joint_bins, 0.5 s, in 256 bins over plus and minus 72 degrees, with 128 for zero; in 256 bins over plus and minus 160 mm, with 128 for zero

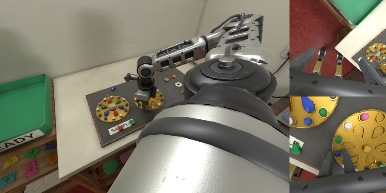R joints 75 98 -101 126 76 -68 16, 267 -399 810, 0 0 -100, 26 -97 0, 22. L joints 110 6 -87 70 -73 102 -114, 462 -12 1089, 0 0 -100, 0 -100 0, 110. Torso joints 375. Base. Head -60 45. Camera 80 -70 1251, 35 -61 -71, -87 -50 0

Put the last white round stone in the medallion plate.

130 131 132 131 132 123 126 60 128 128 128 128 128 128 128 255 128 128 128 128 128 128
